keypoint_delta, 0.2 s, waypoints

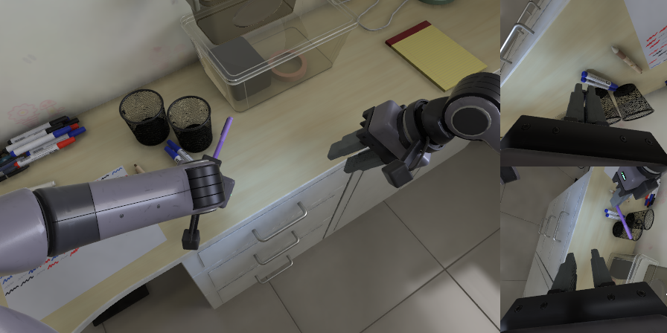R 139 502 306, -54 82 19, -75 -57 34, 28. L -101 608 321, -11 86 49, -92 -28 28, 8. Camera 687, -2 86 50, 100 3 0

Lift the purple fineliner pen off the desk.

R494521517474485513482475513 L520506495526483527506484524
